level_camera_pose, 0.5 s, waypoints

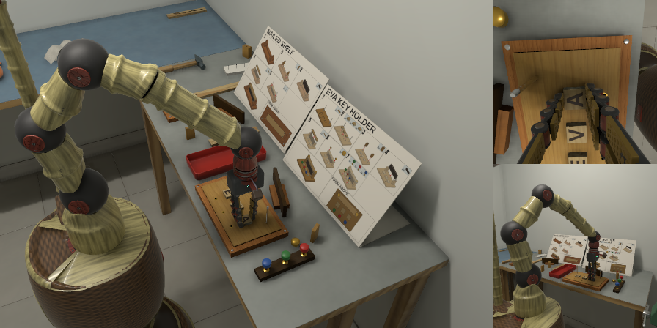R -6 1025 892, -1 100 0, -91 -1 -42, 31. Base. Camera 1073, 0 68 74, 100 0 0
R499756473499600500409499458031 B500500500

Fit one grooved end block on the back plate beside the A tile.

R499756473499600500409499458045
